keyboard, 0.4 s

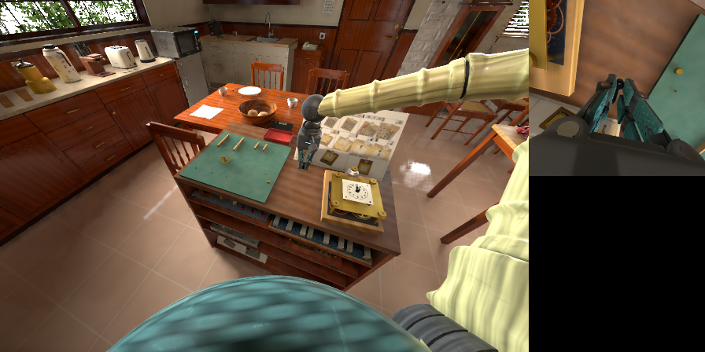R 167 488 556, 1 100 -1, -96 1 29, 13. Base. Camera 604, 0 71 70, 100 0 0

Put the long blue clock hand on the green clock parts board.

> a71 f28 w50 x4
